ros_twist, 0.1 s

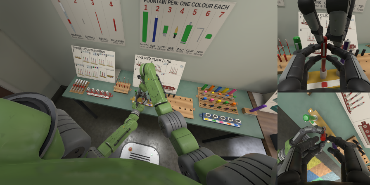R 512 55 149, 0 0 -100, 79 -61 0, 22, tips 18 -20 146, 18 19 146, -18 18 146, -18 -18 146. L 519 72 102, 99 -15 -2, -15 -99 0, 10, tips 19 14 146, 18 -13 146, -18 -13 146, -18 14 146. Base. Camera 99 16 840, 51 11 -86, 22 -98 0

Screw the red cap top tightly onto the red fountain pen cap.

right_twist: {linear: {x: 0.000, y: -0.004, z: 0.001}, angular: {x: 0.00, y: 0.01, z: 0.16}}
right_gripper: {position: 0.022}
right_thumb: {thumb_x: 0.000, thumb_y: 0.000, thumb_z: 0.000}
right_index: {index_x: 0.000, index_y: 0.000, index_z: 0.000}
right_middle: {middle_x: 0.000, middle_y: 0.000, middle_z: 0.000}
right_ring: {ring_x: 0.000, ring_y: 0.000, ring_z: 0.000}
left_twist: {linear: {x: 0.000, y: 0.000, z: 0.000}, angular: {x: 0.00, y: 0.00, z: 0.00}}
left_gripper: {position: 0.000}
left_thumb: {thumb_x: 0.000, thumb_y: 0.000, thumb_z: 0.000}
left_index: {index_x: 0.000, index_y: 0.000, index_z: 0.000}
left_middle: {middle_x: 0.000, middle_y: 0.000, middle_z: 0.000}
left_ring: {ring_x: 0.000, ring_y: 0.000, ring_z: 0.000}
cmd_vel: {linear: {x: 0.000, y: 0.000}, angular: {z: 0.00}}
